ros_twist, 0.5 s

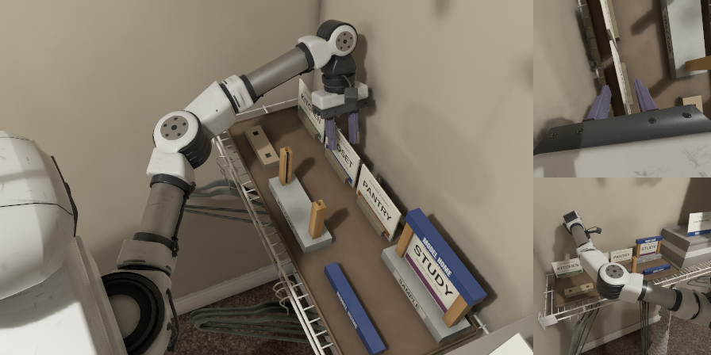R 787 220 1131, -5 -37 -93, -99 12 0, 42. Base. Camera 297 -309 1833, 32 56 -76, 87 -49 0

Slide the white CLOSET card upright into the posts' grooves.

twist: {linear: {x: -0.001, y: -0.010, z: -0.023}, angular: {x: 0.00, y: 0.00, z: 0.00}}
gripper: {position: 0.002}
cmd_vel: {linear: {x: 0.000, y: 0.000}, angular: {z: 0.000}}
